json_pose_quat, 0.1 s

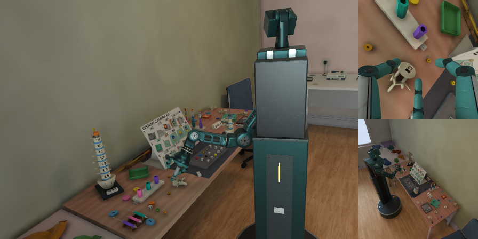R -136 549 62, 8 54 -84, 98 10 16, 68, tips 0 -52 152, 43 25 152, -22 13 152. Base. Camera -1330 -37 841, 86 38 -33, 36 -93 -12
{"arm": {"position": [-0.136, 0.549, 0.062], "rotation": [0.149, -0.625, -0.728, -0.240], "gripper": 0.068, "thumb": [0.000, -0.052, 0.152], "index": [0.043, 0.025, 0.152], "middle": [-0.022, 0.013, 0.152]}, "base": [0.000, 0.000, 0.000]}

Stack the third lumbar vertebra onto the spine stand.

{"arm": {"position": [-0.135, 0.548, 0.036], "rotation": [0.150, -0.624, -0.728, -0.240], "gripper": 0.069, "index": [0.043, 0.026, 0.153], "middle": [-0.023, 0.013, 0.152]}}
